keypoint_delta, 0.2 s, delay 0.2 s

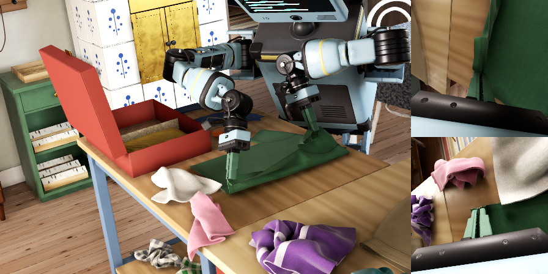R -12 736 1503, -18 81 -55, -45 43 78, 5. L 249 691 1676, 22 90 -38, -45 44 78, 3. Base. Camera 791, -4 38 93, 99 11 0

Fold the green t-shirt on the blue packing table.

R489513518514481477512492481 L474532542518485472512485481 B500500500
